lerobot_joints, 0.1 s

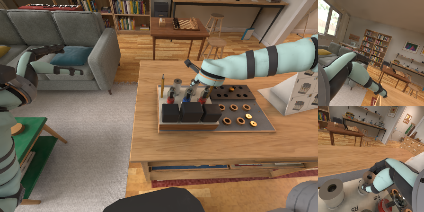R joints 110 75 -112 119 -153 80 -55, 554 -274 135, 36 24 -90, 54 -84 -1, 30, tips 12 17 104, 18 60 105, 3 61 105. L joints 38 32 -1 144 49 -96 123, 490 150 325, 59 -75 -30, -81 -53 -25, 81, tips 13 10 103, 18 -89 104, 3 -89 105. Torso joints 216. Base. Camera 156 -17 512, 61 -14 -78, -19 -98 3
{"right_j1.pos": 110.3, "right_j2.pos": 74.7, "right_j3.pos": -112.1, "right_j4.pos": 118.9, "right_j5.pos": -152.9, "right_j6.pos": 80.0, "right_j7.pos": -54.8, "right_grip.pos": 38, "right_thumb_x.pos": 12.4, "right_thumb_y.pos": 17.4, "right_thumb_z.pos": 104.4, "right_index_x.pos": 18.0, "right_index_y.pos": 60.0, "right_index_z.pos": 105.0, "right_middle_x.pos": 3.0, "right_middle_y.pos": 60.7, "right_middle_z.pos": 104.8, "left_j1.pos": 38.1, "left_j2.pos": 31.6, "left_j3.pos": -1.2, "left_j4.pos": 143.5, "left_j5.pos": 49.4, "left_j6.pos": -95.5, "left_j7.pos": 122.7, "left_grip.pos": 100, "left_thumb_x.pos": 12.7, "left_thumb_y.pos": 10.3, "left_thumb_z.pos": 103.3, "left_index_x.pos": 17.8, "left_index_y.pos": -89.0, "left_index_z.pos": 104.3, "left_middle_x.pos": 3.4, "left_middle_y.pos": -89.5, "left_middle_z.pos": 105.3, "t1.pos": 215.9, "forward.pos": 0.0, "left.pos": 0.0, "turn_left.pos": 0.0}

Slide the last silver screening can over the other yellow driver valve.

{"right_j1.pos": 110.5, "right_j2.pos": 74.7, "right_j3.pos": -112.0, "right_j4.pos": 118.9, "right_j5.pos": -152.6, "right_j6.pos": 80.1, "right_j7.pos": -55.0, "right_grip.pos": 39, "right_thumb_x.pos": 12.4, "right_thumb_y.pos": 16.3, "right_thumb_z.pos": 104.4, "right_index_x.pos": 18.0, "right_index_y.pos": 61.0, "right_index_z.pos": 105.0, "right_middle_x.pos": 3.0, "right_middle_y.pos": 61.7, "right_middle_z.pos": 104.9, "left_j1.pos": 38.2, "left_j2.pos": 31.6, "left_j3.pos": -1.2, "left_j4.pos": 143.6, "left_j5.pos": 49.4, "left_j6.pos": -95.6, "left_j7.pos": 122.8, "left_grip.pos": 100, "left_thumb_x.pos": 12.7, "left_thumb_y.pos": 10.2, "left_thumb_z.pos": 103.3, "left_index_x.pos": 17.8, "left_index_y.pos": -89.0, "left_index_z.pos": 104.3, "left_middle_x.pos": 3.4, "left_middle_y.pos": -89.4, "left_middle_z.pos": 105.3, "t1.pos": 215.8, "forward.pos": 0.1, "left.pos": 0.0, "turn_left.pos": 0.0}
